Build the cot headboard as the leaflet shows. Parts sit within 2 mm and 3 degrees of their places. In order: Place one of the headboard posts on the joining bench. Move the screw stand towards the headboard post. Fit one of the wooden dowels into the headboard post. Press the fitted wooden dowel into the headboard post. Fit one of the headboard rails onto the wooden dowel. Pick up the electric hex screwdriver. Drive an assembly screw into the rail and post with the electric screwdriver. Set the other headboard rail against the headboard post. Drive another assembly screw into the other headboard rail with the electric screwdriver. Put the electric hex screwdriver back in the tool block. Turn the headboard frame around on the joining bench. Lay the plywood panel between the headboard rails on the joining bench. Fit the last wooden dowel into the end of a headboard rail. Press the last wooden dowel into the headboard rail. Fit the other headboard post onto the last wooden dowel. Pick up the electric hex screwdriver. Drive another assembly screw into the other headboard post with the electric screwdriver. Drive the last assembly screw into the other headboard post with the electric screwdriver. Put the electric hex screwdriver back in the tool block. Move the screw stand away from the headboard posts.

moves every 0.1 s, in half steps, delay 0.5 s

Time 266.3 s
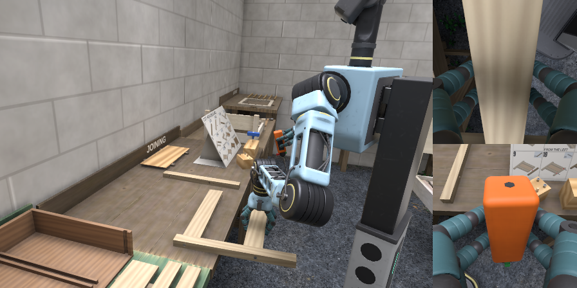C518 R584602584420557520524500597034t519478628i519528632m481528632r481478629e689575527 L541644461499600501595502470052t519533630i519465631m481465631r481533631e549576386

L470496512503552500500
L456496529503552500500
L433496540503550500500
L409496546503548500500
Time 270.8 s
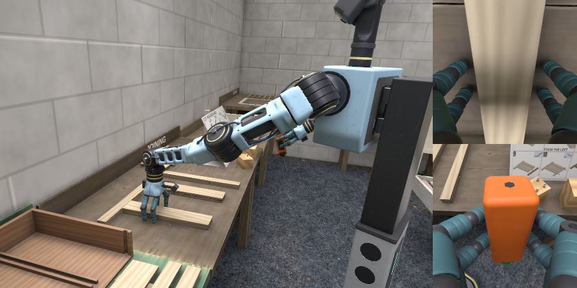C518 R584602584421557520524500597034t519478628i519528632m481528632r481478629e689575527 L448646484500600500472500404082t519549631i519451631m481451631r481549631e507562444

L503462497
hold
L501494499
hold
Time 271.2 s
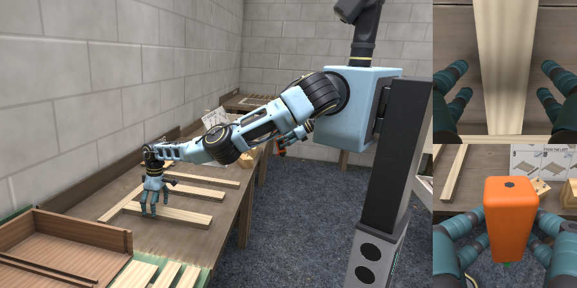C518 R584602584420557520524500597034t519478628i519528632m481528632r481478629e689575527 L448639484499600500472500404081t519548631i519451631m481452631r481549631e506562438

hold
R489482535501502504500
R473468573504504510500
R463456605505506514500
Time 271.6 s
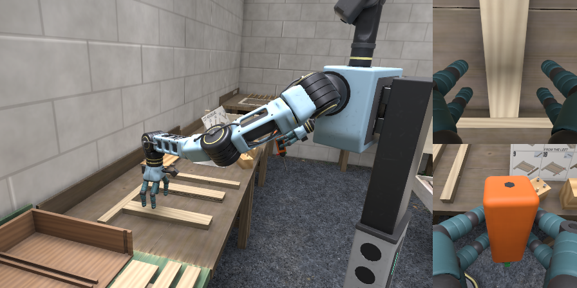C518 R584602584420557520524500597034t519478628i519528632m481528632r481478629e689575527 L448631484499600500472500404081t519548631i519451631m481452631r481549631e505561434

R459452617507506516500
R458450618507506516500
R458448618507508516500
R458446618507508516500
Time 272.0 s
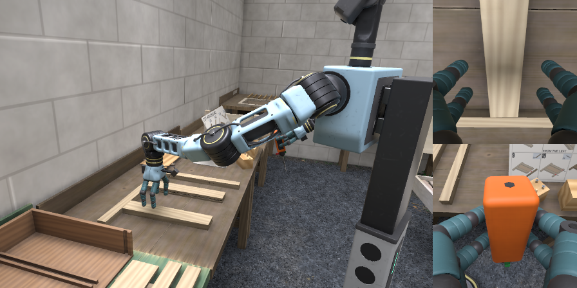C518 R583601586420556520524500597034t519478628i519528632m481528632r481478629e688575528 L448631484500600500472500404081t519548631i519451631m481452631r481549631e505561434

R459446619507508516500
R458448621507508516500
R458448621507508516500
R457448619507508516500
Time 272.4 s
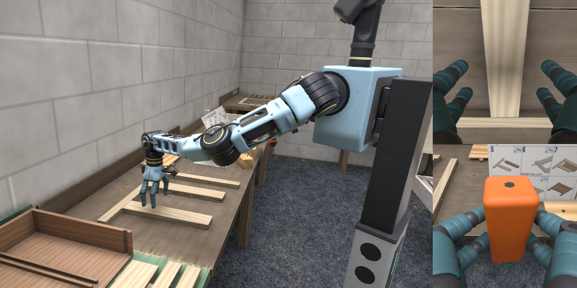C518 R576594605416549524527499596034t519478628i519528632m481528632r481478629e680577540 L448631484500600500472500404081t519548631i519451631m481452631r481549631e505561434

R458450618507508516500
R460460614508508514500
R463476603507508513500
R473510573505506509500
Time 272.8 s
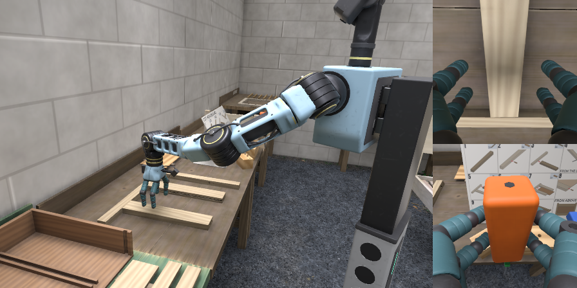C518 R568586625413541529531499595034t519478628i519528632m481528632r481478629e669577551 L448631484500600500472500404081t519548631i519451631m481452631r481549631e505561434

R485538539
R494540514
hold
R500508497
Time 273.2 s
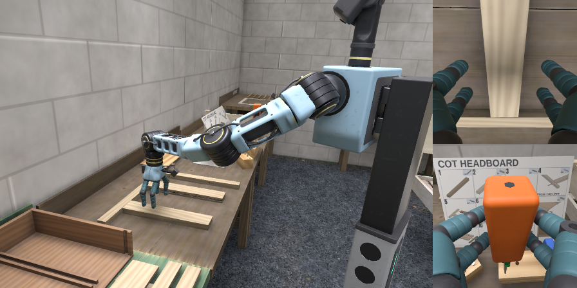C518 R561579647411532533535498594034t519478628i519528632m481528632r481478629e650572563 L448631484500600500472500404081t519548631i519451631m481452631r481549631e505561434

R501502496
hold
hold
hold
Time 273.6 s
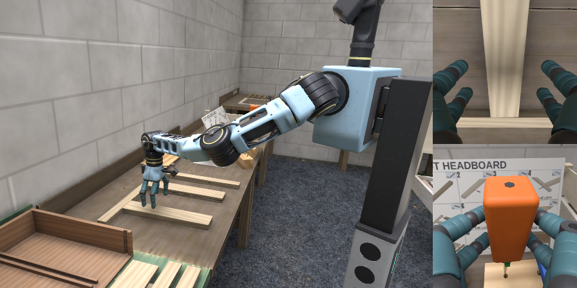C518 R558584652411529535536498593034t519478628i519528632m481528632r481478629e644571565 L448631484500600500472500404081t519548631i519451631m481452631r481549631e505561433

hold
R504494496
hold
hold
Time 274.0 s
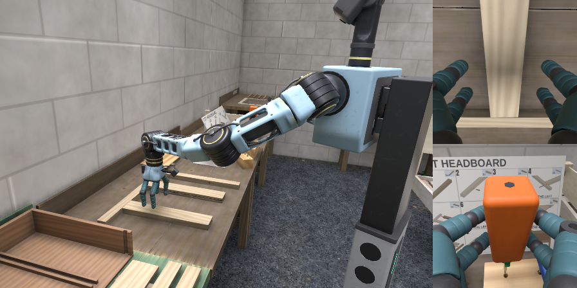C518 R558585652411529535536498593034t519478628i519528632m481528632r481478629e644571564 L448631484500600500472500404081t519548631i519451631m481452631r481549631e505561434

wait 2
R501508499501500501500t500536480i499443455m499443455r499551456
R501520499
R501528499
R501528499
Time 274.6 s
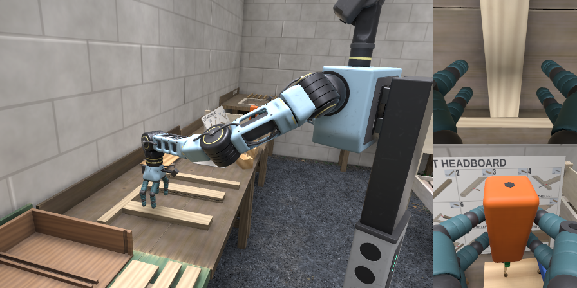C518 R559585652411529535536498593034t519478628i519528632m481528632r481478629e644571564 L448631484500600500472500404081t519548631i519451631m481452631r481549631e505561434

R500526497
R500524497
hold
hold
hold
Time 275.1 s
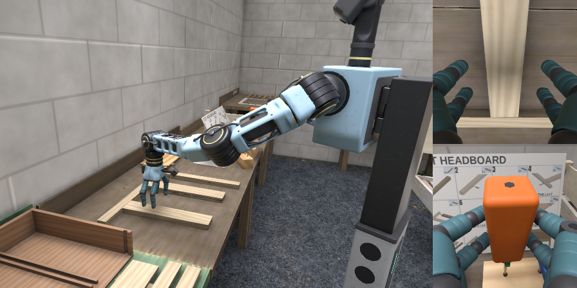C518 R559588652411529535536498593034t519478628i519528632m481528632r481478629e643572564 L448631484500600500472500404081t519548631i519451631m481452631r481549631e505561434

hold
hold
R501520496
R501542496
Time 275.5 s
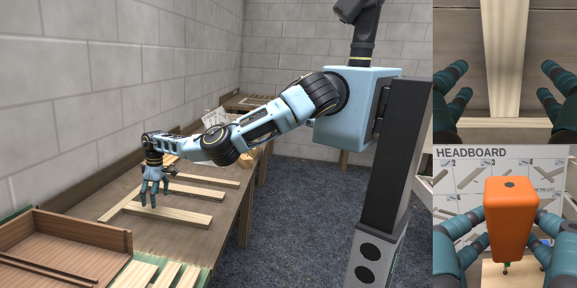C518 R558592652411529535536498593034t519478628i519528632m481528632r481478629e641572563 L448631484500600500472500404081t519548631i519451631m481452631r481549631e505561434

R503558497
R503560497
R503552497
R501540496
R501522496500500500500
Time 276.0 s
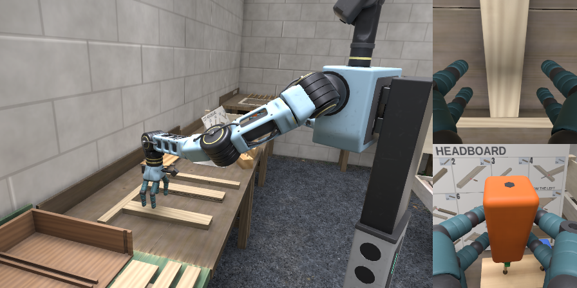C518 R558594652411529535536498593034t519478628i519528632m481528632r481478629e640572563 L448631484500600500472500404081t519548631i519451631m481452631r481549631e505561434

hold
hold
hold
hold
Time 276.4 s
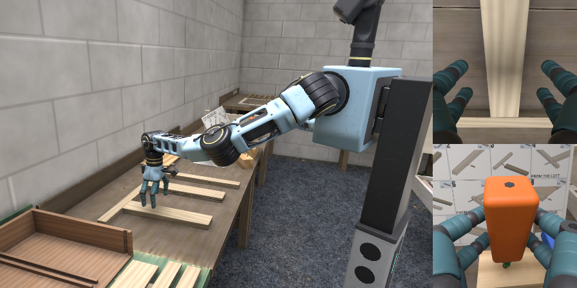C518 R559603652411528535536498593034t519478628i519528632m481528632r481478629e637572563 L448631484500600500472500404081t519548631i519451631m481452631r481549631e505561434

Rt500520492i499464484m499464484r499532483
Rt500500501i500500501m500501500r500501500
R503498497t500498500i500502500m500502500r500498500
Rt500496500i500504500m500504500r500496500
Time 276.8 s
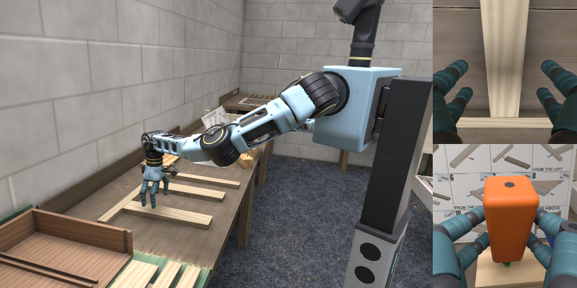C518 R558606652411529535536498593034t519477628i519528632m481528632r481478629e635571563 L448631484500600500472500404081t519548631i519451631m481452631r481549631e505561433

Rt500489501i500509499m500509500r500489501
Rt500486502i500509499m500509499r500486501
R501498496t500490502i500506499m500506499r500489502
Rm500502499r500494501
Ri500500499
Ri500499500
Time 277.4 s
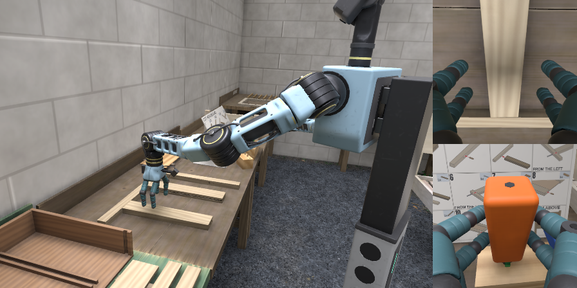C518 R559606652411528535536498593042t519474629i519532632m481532632r481474629e635571563 L448631484500600500472500404081t519548631i519451631m481452631r481549631e505561434

R517498492
R546498481
R571498470
R588498462
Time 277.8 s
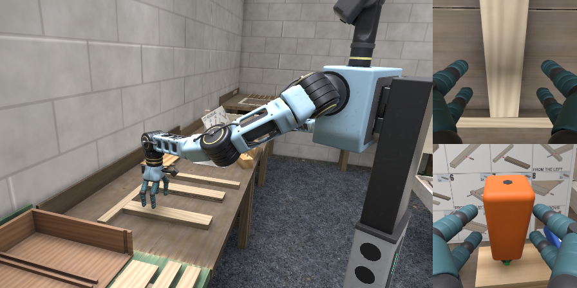C518 R559606652411529535536498593060t519462631i519539631m481539631r481463631e635571563 L448631484500600500472500404081t519548631i519451631m481452631r481549631e505561434

R578496466
R550496477
hold
R507498496
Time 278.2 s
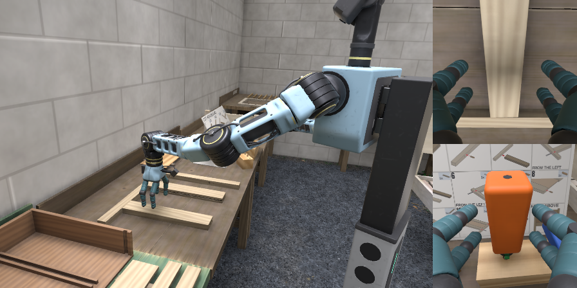C518 R562606651411529535536498593060t519462631i519538631m481538631r481462631e638573562 L448631484500600500472500404081t519548631i519451631m481452631r481549631e505561434

hold
hold
hold
hold
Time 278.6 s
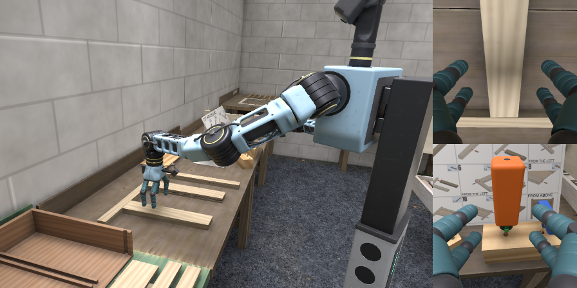C518 R573606646411529536536498593060t519462631i519538631m481538631r481462631e650579556 L448631484500600500472500404081t519548631i519451631m481452631r481549631e505561434

R512462475497498494500t500492500i500508500m500508500r500492500 L533496523502486493500t500496500i500507501m500508501r500493501
R521424452496494487500e582490490 L564494549503470489500t500482499i500529498m500529498r500471498
R528396431493492481500 L589492570505460485500t500492500i500513500m500513500r500487500
R531384420492490480500m500503500r500496500 L600490576505454485500t500503499i500496499m500495499r500505499
